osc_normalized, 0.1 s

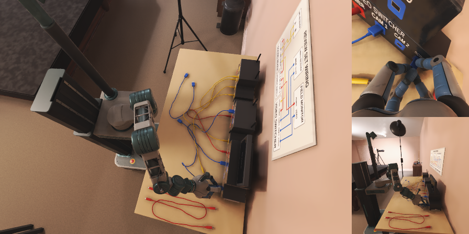R 610 -314 28, 73 7 -67, -6 -98 -17, 0, tips 0 -11 157, 31 0 157, 0 9 155, 9 0 141. Base. Camera 507 -336 1064, -13 36 -92, 99 11 -10

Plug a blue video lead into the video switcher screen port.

[-0.036, 0.008, -0.002, 0.000, 0.000, 0.000, 1.00, 0.000, 0.000, 0.000, 0.000, 0.000, 0.000, 0.000, 0.000, 0.000, 0.000, 0.000, 0.000, 0.000, 0.000, 0.000]
